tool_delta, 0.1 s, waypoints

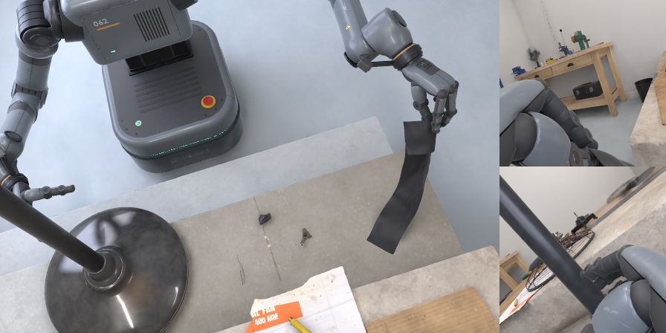R -570 1080 419, 98 18 -8, -7 -9 -99, 96, tips 17 -13 122, 29 106 124, 6 107 125, -18 107 121. L 269 974 535, 15 79 -59, -71 51 50, 0, tips 18 -39 124, 24 -51 125, 6 -46 124, -14 -43 56. Camera 1302, -11 90 42, 99 12 0

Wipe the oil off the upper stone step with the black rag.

R500500500 L496522517494505509500t501483495i499511496m500504498r500500500
